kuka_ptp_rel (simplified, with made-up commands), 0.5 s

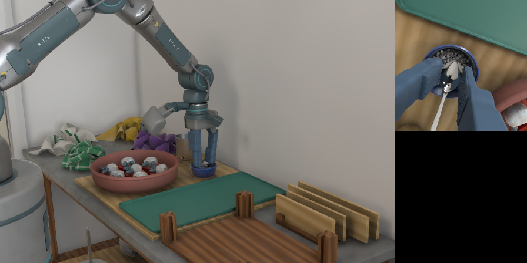R joints -18 52 85 -4 44 -83, 626 178 54, -2 -6 -100, -97 -24 3, 27. Torso joints 232. Base. Camera 49 -1374 622, 33 90 -28, 93 -36 -4

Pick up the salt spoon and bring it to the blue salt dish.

PTP_REL {A1 0.05, A2 0.00, A3 0.17, A4 0.18, A5 -0.30, A6 -0.18}
GRIP(42.0)
